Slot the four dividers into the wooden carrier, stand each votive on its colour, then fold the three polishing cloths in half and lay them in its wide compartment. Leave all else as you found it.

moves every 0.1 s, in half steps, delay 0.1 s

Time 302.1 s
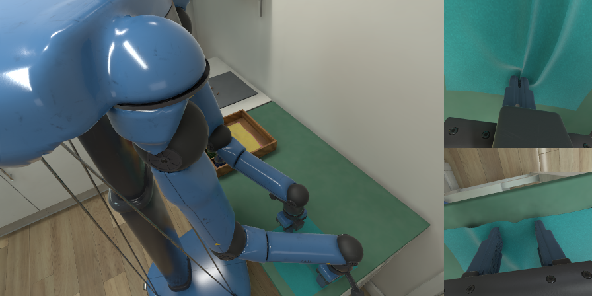C546 R569726317500600501412500452048e492650319 L546727360501600500412501452002e484646406

R501506498
R500506500
hold
hold
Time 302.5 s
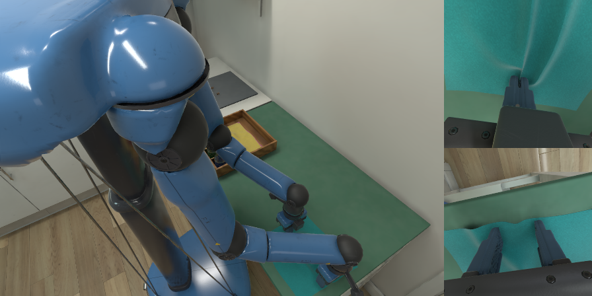C546 R569727317500600500412500452048e492650319 L546727360501600500412501452002e484646406

R501506498500500500494
hold
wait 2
R500506500500500500497
hold
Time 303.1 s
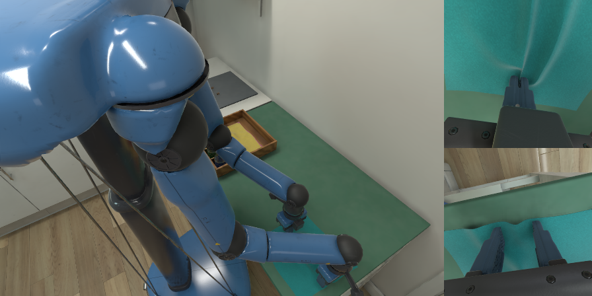C546 R569727317500600500412500452042e492650319 L546727360501600500412501452002e484646406

hold
hold
R502506501500500500494
hold
hold
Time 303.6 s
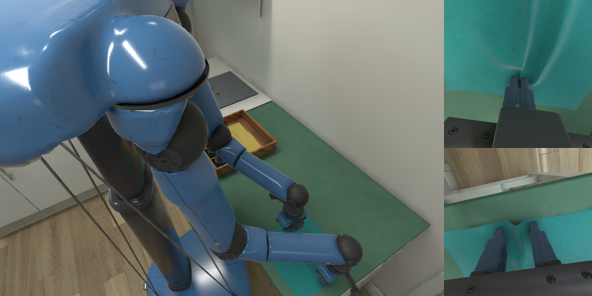C546 R569727317500600500412500452034e492650319 L546727360501600500412501452002e484646406

R500506500
R500506500502500501497
hold
R500506500500500500500
hold
